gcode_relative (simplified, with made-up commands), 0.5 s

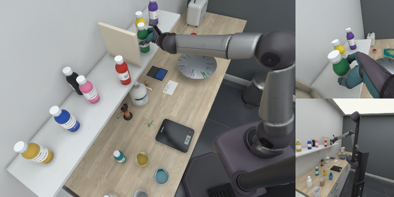R 665 338 1447, 48 67 -57, 82 -58 0, 44, tips 15 17 124, 23 75 126, 6 78 125, -10 43 56, -22 42 51. Camera -41 457 2036, 52 -6 -85, -28 -96 -10

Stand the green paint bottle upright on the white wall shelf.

G91 G1 X-0.2 Y-0.9 Z-2.5 A0.0 B0.0 C0.0 S29.6
